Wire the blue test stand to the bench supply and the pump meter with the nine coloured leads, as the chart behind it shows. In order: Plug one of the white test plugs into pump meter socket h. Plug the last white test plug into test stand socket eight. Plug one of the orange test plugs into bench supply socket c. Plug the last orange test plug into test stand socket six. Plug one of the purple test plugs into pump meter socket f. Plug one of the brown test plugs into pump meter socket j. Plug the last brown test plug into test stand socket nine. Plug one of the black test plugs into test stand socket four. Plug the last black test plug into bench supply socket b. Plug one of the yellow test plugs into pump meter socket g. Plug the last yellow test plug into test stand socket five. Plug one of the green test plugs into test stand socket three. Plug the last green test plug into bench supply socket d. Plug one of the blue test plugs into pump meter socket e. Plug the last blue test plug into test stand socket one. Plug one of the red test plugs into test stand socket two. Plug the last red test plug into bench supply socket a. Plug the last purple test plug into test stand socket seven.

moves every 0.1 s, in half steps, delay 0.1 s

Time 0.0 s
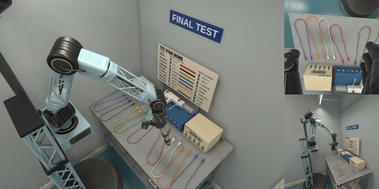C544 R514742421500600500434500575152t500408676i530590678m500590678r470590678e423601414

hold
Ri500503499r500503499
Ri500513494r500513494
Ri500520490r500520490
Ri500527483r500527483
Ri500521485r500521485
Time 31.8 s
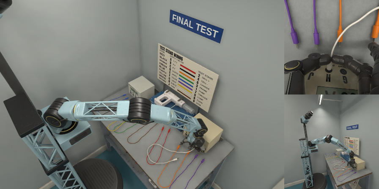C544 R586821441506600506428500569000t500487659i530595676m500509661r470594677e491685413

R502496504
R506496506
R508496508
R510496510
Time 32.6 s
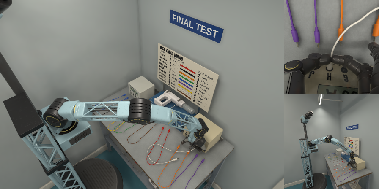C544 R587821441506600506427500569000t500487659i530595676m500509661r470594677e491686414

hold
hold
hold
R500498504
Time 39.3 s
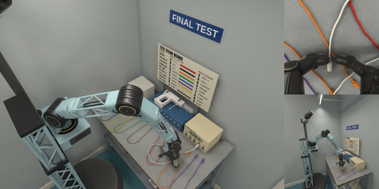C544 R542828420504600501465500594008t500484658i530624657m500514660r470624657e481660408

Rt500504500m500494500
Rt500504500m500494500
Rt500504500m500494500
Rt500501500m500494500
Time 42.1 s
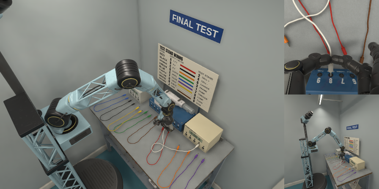C544 R536812479500600501435500576000t500488659i530595676m500508661r470595677e478647440

R529558525
R529540525500500498500
R521522519
R512506510
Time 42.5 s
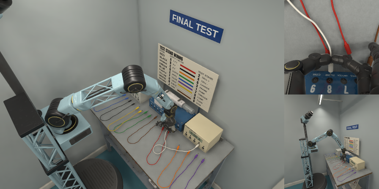C544 R542822485501600501435500576000t500488659i530595676m500508661r470595677e484659445

hold
hold
hold
R502500500t500508495i500499500m500487492
R506500504t500507496m500488493
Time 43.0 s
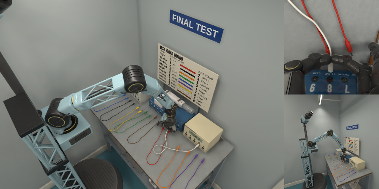C544 R542823485501600501435500576000t500488659i530595676m500508661r470595677e485660446

R508500506m500489493
R510498508500498500500
R510500506t500506496m500490494
R508504506
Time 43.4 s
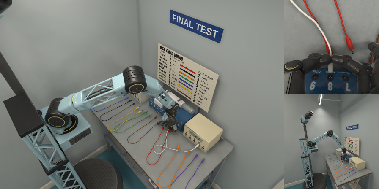C544 R544823486501600501434500576000t500488659i530594676m500508661r470595677e485661446

R506506508
R508504510
R510502510
R512500510
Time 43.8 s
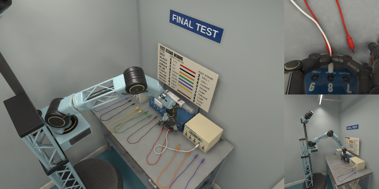C544 R545824487501600501435500576000t500488659i530594676m500508661r470595677e486663447

R500500500500500500500
hold
hold
hold
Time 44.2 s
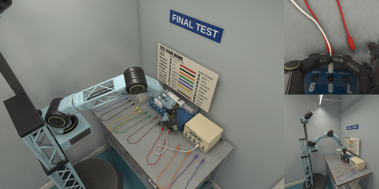C544 R545824487501600501434500576000t500488659i530594676m500508661r470595677e486663447

R500498502
hold
R498498500
R494498496
R492496492
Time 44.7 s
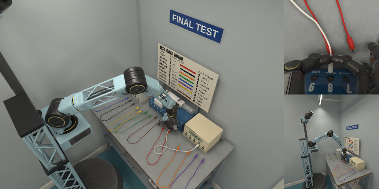C544 R545824487501600501434500576000t500488659i530594676m500508661r470595677e486663447

R492492492
R496490496
R498492500
hold
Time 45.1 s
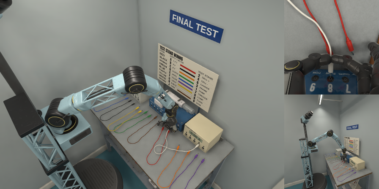C544 R543823486501600501434500576000t500488659i530594676m500508661r470595677e485661446

hold
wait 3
R500500498
hold
hold
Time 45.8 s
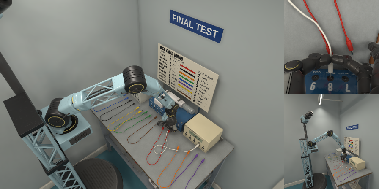C544 R543823486501600501435500576000t500488659i530594676m500508661r470595677e485661446

R500500500
hold
R500500500500502498500
R502502504
R506502508
R508506508
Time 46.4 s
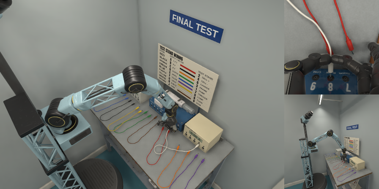C544 R544823486502600501435500576000t500488659i530594676m500508661r470595677e485661447

R506506506502500500500
R506506506
R506504506
R506504506
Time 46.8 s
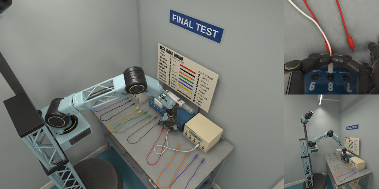C544 R545824487502600502435500576000t500488659i530594676m500508661r470595677e486663447

R504502506
R504496504
R504490506
R504486506
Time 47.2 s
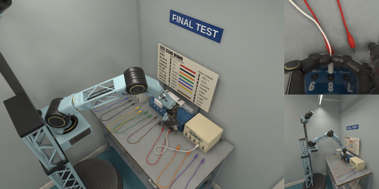C544 R546824488502600502435500576000t500488659i530594676m500508661r470595677e486663447

R504486508
R504486508
R506486508
R506488508
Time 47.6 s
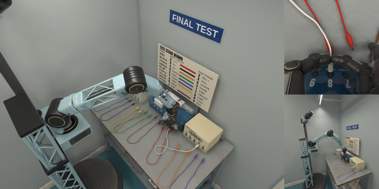C544 R545822488502600502435500576000t500488659i530594676m500508661r470595677e486662447

hold
hold
hold
R504496504500498498500
R506494506502494496500
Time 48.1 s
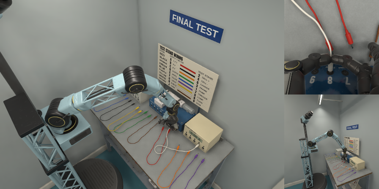C544 R546821489501600502435500576000t500487659i530594676m500508661r470595677e485662447

R508494508504492494500
R510494510506490494500
R510496512506490494500
R512496512506490494500
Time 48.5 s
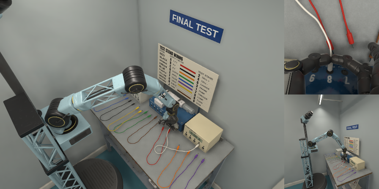C544 R547821489504600503432500573000t500487659i530594676m500508661r470595677e485661446

R512498510504492494500
R512498510504494496500
R514496512
R514496514
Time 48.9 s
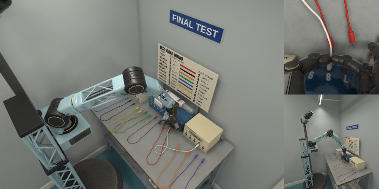C544 R548821490506600506428500569000t500487659i530594676m500508661r470595677e485661444

hold
R500500500500500500500
R500498500
hold
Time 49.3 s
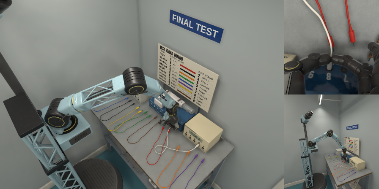C544 R548821490506600506428500569000t500487659i530594676m500508661r470595677e485661444

hold
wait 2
Rt500506496i500501499m500491495r500501499
Rt500502497i500511495m500497497r500510494
R502496502t500494499i500520489m500507499r500523486
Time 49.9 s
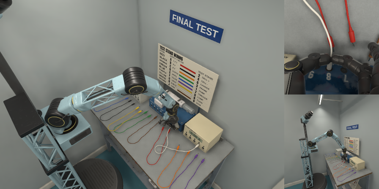C544 R548821490506600506428500569000t500487659i530594676m500508661r470595677e485661444

Rt500490500i500521487m500512499r500522487
R500498502t500490500i500520485m500512500r500516489
Rt500492499i500513490r500511491
Rt500497499m500503500
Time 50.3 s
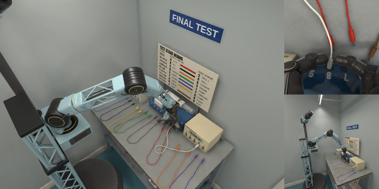C544 R548821490506600506428500569015t500479659i530617663m500518660r470618663e485661444

Rt500500499
Rt500501500
hold
R500496500
R496486496
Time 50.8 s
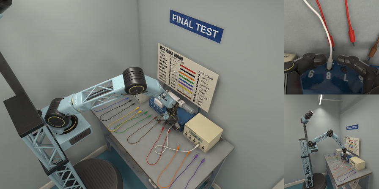C544 R548821490506600506428500569021t500477658i530625657m500521660r470625657e485661444

R494478494
hold
hold
hold
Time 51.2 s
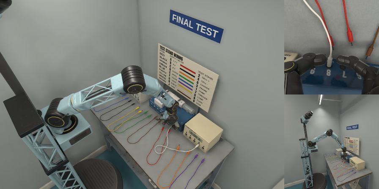C544 R547818489506600506428500569020t500477658i530625657m500521660r470625657e484658443

R500498500
hold
hold
R500490500
